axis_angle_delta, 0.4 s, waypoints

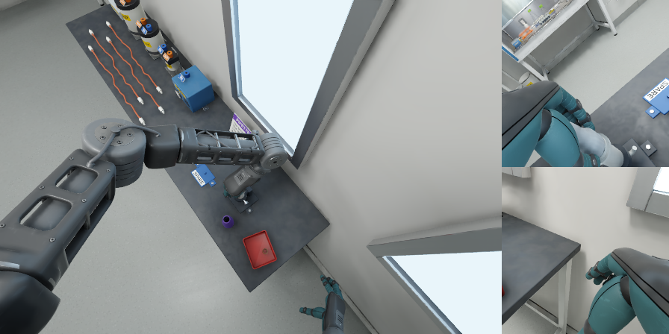R 177 -201 67, 17 38 -91, 91 -42 0, 96, tips 15 -12 123, 21 106 124, 4 106 125, -13 107 122. L 420 117 158, -1 -3 -100, 72 -70 1, 27, tips 14 -21 124, 24 -63 125, 6 -63 125, -10 -43 55. Base. Camera 214 15 933, 35 10 -93, 27 -96 0

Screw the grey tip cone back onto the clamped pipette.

right position: 0.0 0.0 0.0; thumb: 0.0 0.0 0.0
left position: 0.2 0.1 -0.2; rotation: 0.32 -0.50 -0.81 1.1; gripper: 4.2; thumb: 0.1 0.5 0.0; index: 0.0 -1.0 0.0; middle: 0.0 -1.1 0.0; ring: 0.0 0.2 0.5
base: 0.0 0.0 0.0
